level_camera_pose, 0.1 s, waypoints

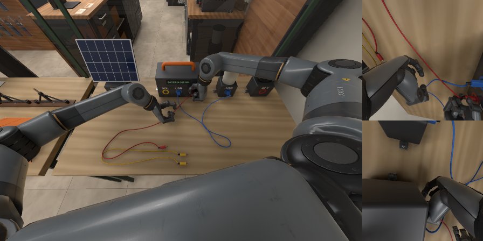R 57 507 483, -66 67 33, 54 74 -41, 0, tips 15 34 107, 25 56 109, 6 46 63, -14 43 56. L -25 487 354, 87 33 36, 14 -88 46, 11, tips 17 -27 108, 26 -66 109, 6 -44 75, -13 -40 67. Base. Head -14 58. Camera 547, 0 85 53, 100 0 0
R514627371434567533554574459000t500500500i500500500m500500500r500500500 L494622338587533536514412546011t500500500i500500500m500500500r500500500 B500500500 E500500

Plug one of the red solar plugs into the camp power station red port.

R514627371434567533554573459009t501492500i501508500m500499504r500499504 L494622338587533535514413546011t499500500 E499499
